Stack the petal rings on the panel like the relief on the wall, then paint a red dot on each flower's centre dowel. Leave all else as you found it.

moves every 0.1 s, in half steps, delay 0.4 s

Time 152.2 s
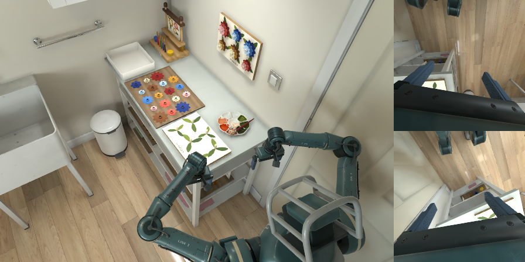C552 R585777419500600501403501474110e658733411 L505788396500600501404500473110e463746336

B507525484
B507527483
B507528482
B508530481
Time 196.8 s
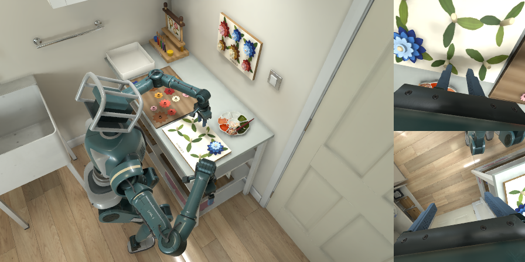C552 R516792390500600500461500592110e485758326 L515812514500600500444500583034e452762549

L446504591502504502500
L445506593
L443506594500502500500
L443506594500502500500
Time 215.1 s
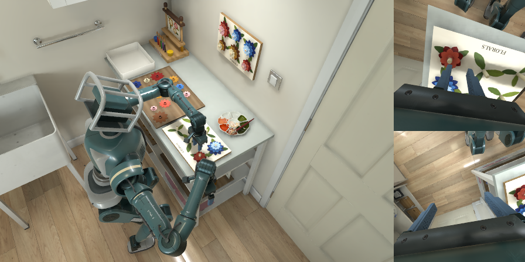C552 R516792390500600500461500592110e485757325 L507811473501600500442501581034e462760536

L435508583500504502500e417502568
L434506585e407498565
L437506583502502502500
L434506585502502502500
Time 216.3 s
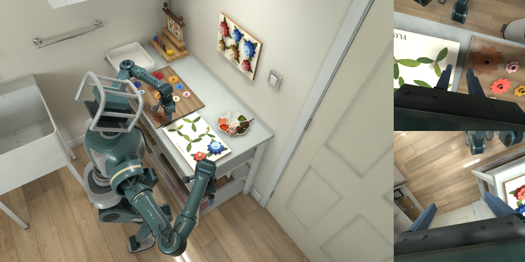C552 R516792390500600500461500592110e485758325 L463815529500600500447500585034e399764572

L444504574502504500500
L457504556
L474504535
L490502515
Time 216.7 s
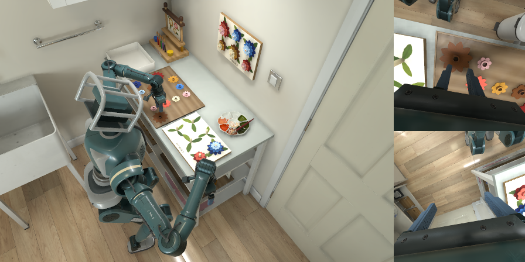C552 R516792390500600500461500592110e485758325 L450816545500600499449501586034e380764570

L497500504
hold
hold
L500512500
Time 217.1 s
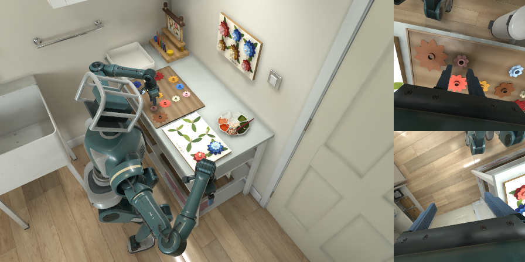C552 R516792390500600500461500592110e485758325 L440817557500600500450500587034e366764566

L500528500
L502546500
L502554500
L500546500
L498532500
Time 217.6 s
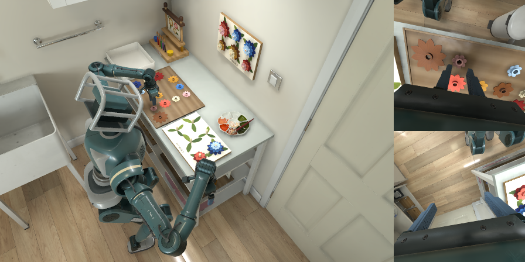C552 R516792390500600500461500592110e485758325 L440819558499600500450500587034e366764566

L500516500
hold
L500502500
L500502500498500500482
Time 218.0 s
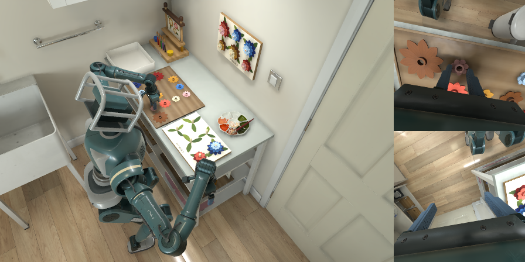C552 R516792390500600500461500592110e485758325 L440830558499600500450499587034e367764566

hold
hold
hold
L500500500
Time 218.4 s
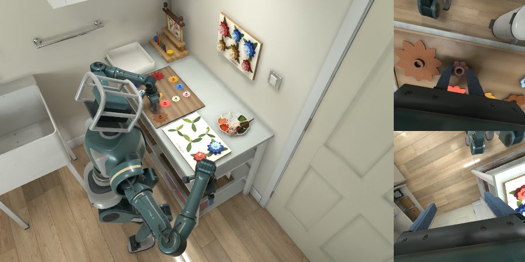C552 R516792390500600500461500592110e485758325 L440831558500600500450500587033e367764566

L500486500
L500468498
L505438495
L510418487
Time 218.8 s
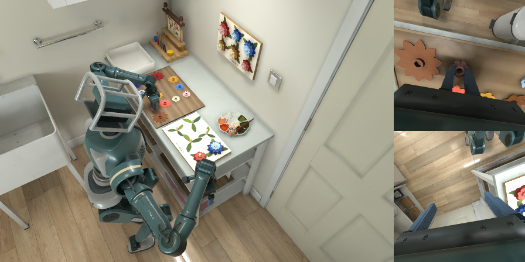C552 R516792390500600500461500592110e485758325 L440831558500600500450500587021e367764566

L525424467502498500500
L540446448
Re500500502 L555472430500498500500e583494525
L563490419498496500500e600490519
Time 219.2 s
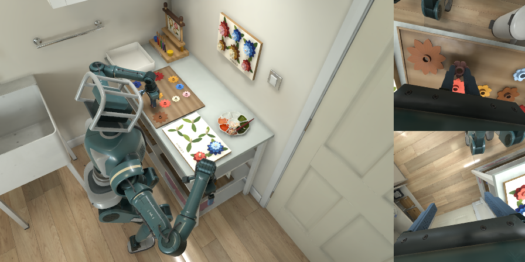C552 R516792390500600500461500592110e485758325 L441820557500600499450500587021e366764566

L566498415500496500500
L566502413500496500500
L566502413498496500500
L566502413498496500500
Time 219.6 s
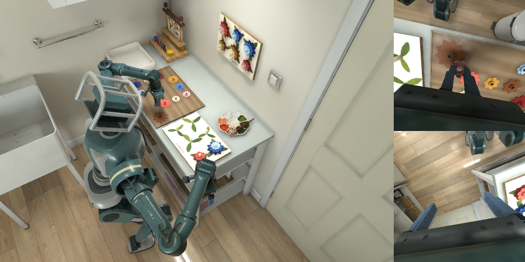C552 R516792390500600500461500592110e485758326 L453810542500600500448500585021e385763571

L566502415498496498500e613496477
L566502415500496498500e612494467
L566502415500496500500e610492456
L566502415498496500500
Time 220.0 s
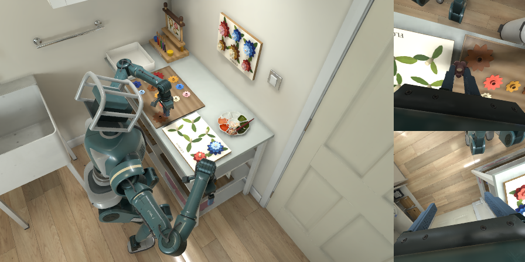C552 R516792390500600500461500592110e485758326 L466811525499600500446499584021e405762572

L566502415498496498500
L566500415500496498500
L566502413500496500500
L566502415
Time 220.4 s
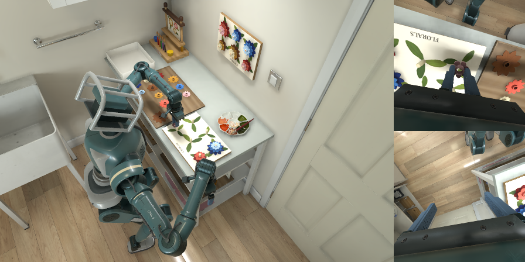C552 R516793390500600500461500592110e485758326 L481811506499600500443499582021e431761564

L563502417500496498500e567492421
L558502424
L545500444498498498500
L528500466
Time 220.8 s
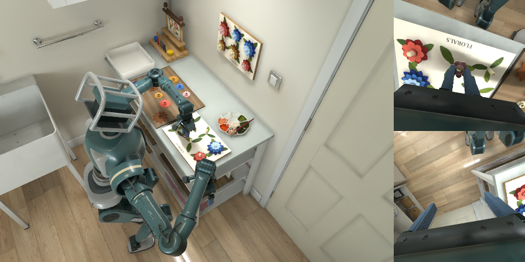C552 R516792390500600500461500592110e485758326 L497811484499600500440499580021e455761545

L512500486
L505500497500500500500
hold
hold
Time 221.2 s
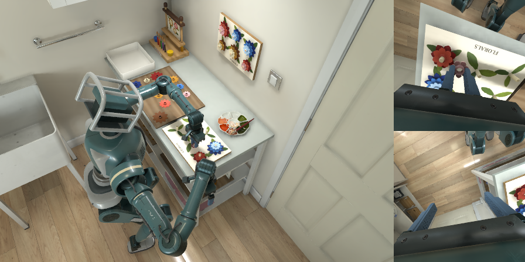C552 R516792390500600500461500592110e485758326 L507812472500600500439500579021e463760534

L507502491500498500500
L515504480500496500500
L523510469500496500500
L528516466500496498500
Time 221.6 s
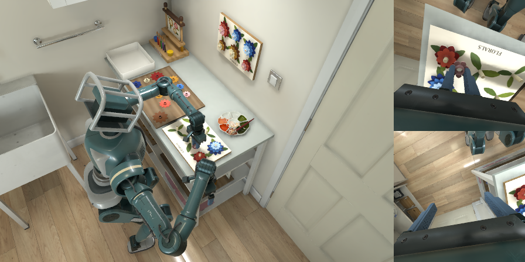C552 R516792390500600500461500592110e485758326 L508812471500600500439500579021e465760532

L520524477500496498500
L510530489500498500500
L505528497
L500522500
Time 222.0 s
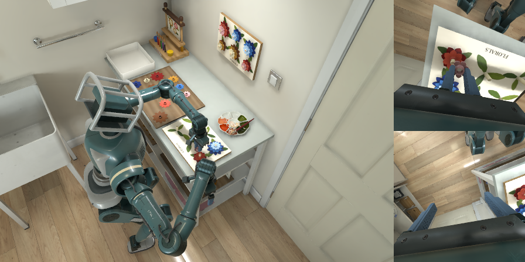C552 R516792390500600500461500592110e485758326 L513814465500600500436500577021e468762525

L500520500
L500518500
L500510500
hold
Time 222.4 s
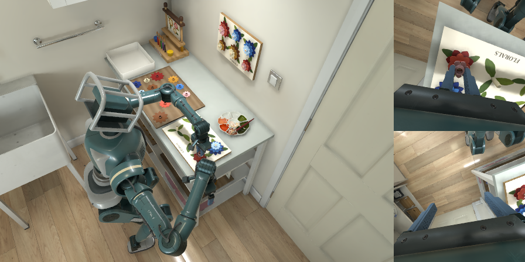C552 R516792390500600500461500592110e485758326 L514819464500600500436500577021e469765523

hold
L500500500500500500513
hold
hold
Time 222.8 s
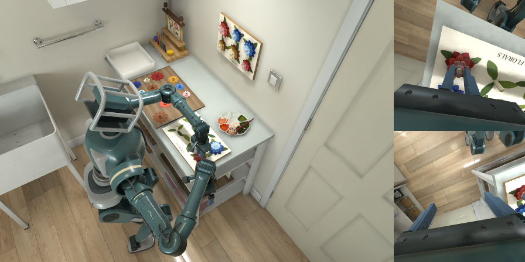C552 R516792390500600500461500592110e485758326 L514822464500600500436500577021e469766523

hold
L500492500
L500478500
L495462507e497474508
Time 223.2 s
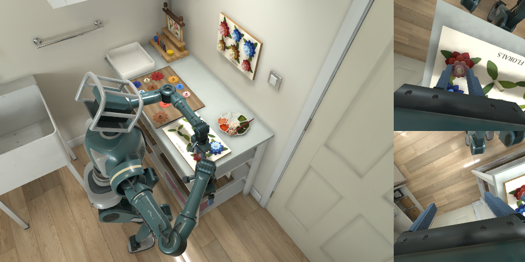C552 R516792390500600500461500592110e485758326 L514822464500600500436500577034e469766523

L487450518
L474454538
L456476562
L443494578500502500500
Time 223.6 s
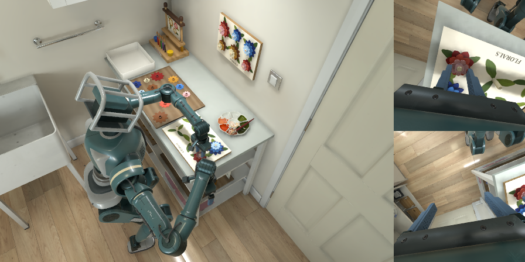C552 R516792390500600500461500592110e485758326 L513817464500600500436500577034e469763524

L438502586
L436504587e435502583
L436506587500502502500e425498582
L436506587
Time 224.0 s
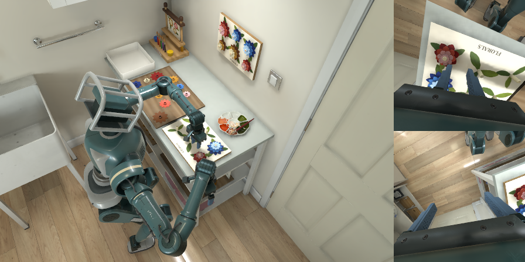C552 R516792390500600500461500592110e485758325 L504811476501600500436500577034e461761537

L436504589
L438504588
L436504587502502502500
L436504587
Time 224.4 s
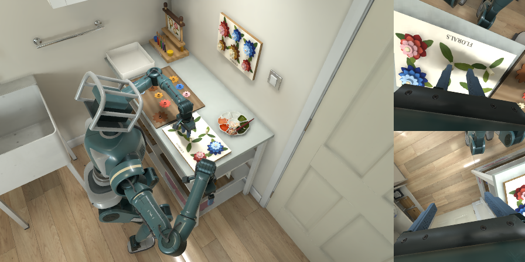C552 R516793390500600500461500592110e485758325 L490812496501600500437501578034e445761555

L438504586500502500500
L438504588500502500500e386496529
L438504588
L438504586
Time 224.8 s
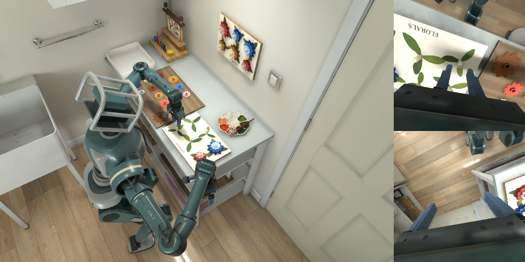C552 R516792390500600500461500592110e485758326 L476813515500600500438500578034e423763568

L436504587
L438504588502502500500
L440504586
L438504588500502502500
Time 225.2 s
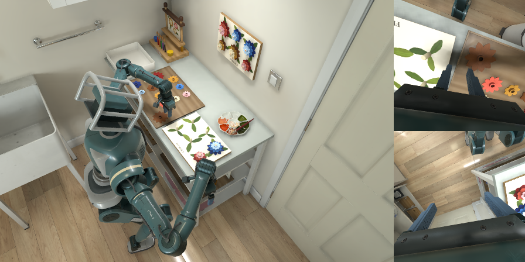C552 R516792390500600500461500592110e485758325 L464814532500600500439501579034e404763572

L438504588
L438504588500502500500
L438504586
L438504588502502500500
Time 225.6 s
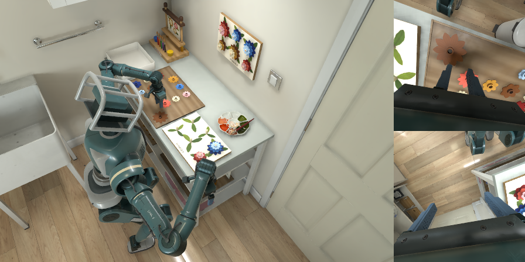C552 R516792390500600500461500592110e485758325 L448815554500600500440500580034e375764569

L438504588e455502477
L438504588e463504480
L438504588502502500500e472504484
L438504588e478500486
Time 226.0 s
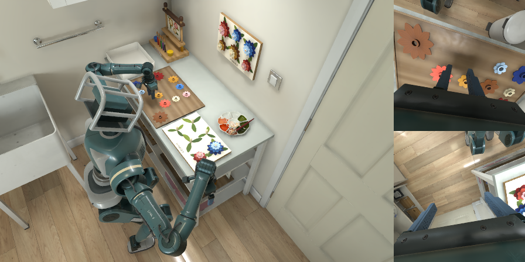C552 R516792390500600500461500592110e485758325 L433816573500600500441501581034e360763563

L438504586500502500500e487500492
L438504586e494500497
L443504582e500502500
L453502568502502500500
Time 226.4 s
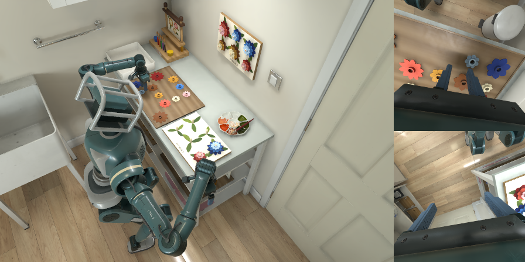C552 R516792390500600500461500592110e485758326 L419817593500600500442500581034e353764559

L469502546
L484500526
L495500509
hold
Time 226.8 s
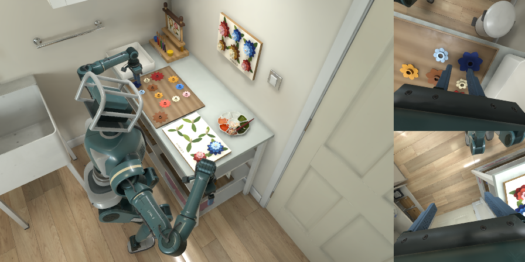C552 R516792390500600500461500592110e485758325 L407817608501600499442501582034e352764558

hold
hold
L500514498
L498530498
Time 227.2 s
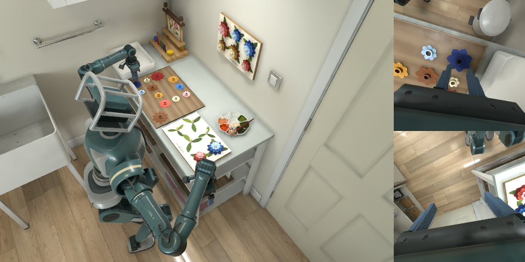C552 R516792390500600500461500592110e485758326 L404817613500600500443500582034e353764559

L498546500
L498556500500500502500
L500546500
L500532498
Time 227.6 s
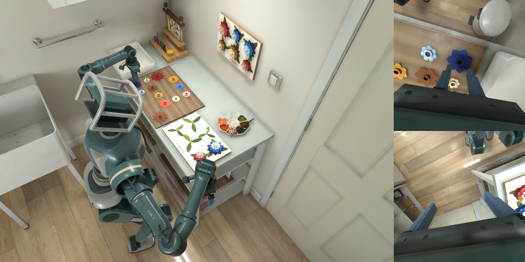C552 R516792390500600500461500592110e485758326 L404821613500600500443500582034e353764559

L500516498
hold
hold
L500502500500500500482
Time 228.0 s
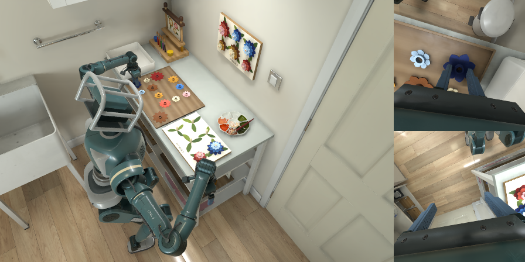C552 R516792390500600500461500592110e485758326 L404831613499600500443500582034e354764559

hold
hold
hold
L500498500
L500486500
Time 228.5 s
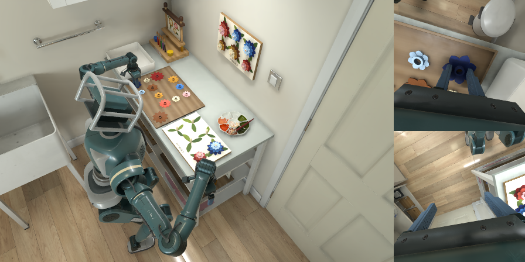C552 R516792390500600500461500592110e485758326 L404831613500600500443500582026e354764559

L502468500
L505438497
L511418492
L528424476e503504505
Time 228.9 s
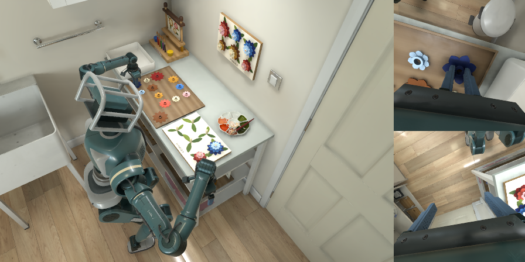C552 R516792390500600500461500592110e485758326 L404831613499600500443500582021e353764559

L549440457e509506507
L566466441e515504510
L577490431
L580500427498502500500
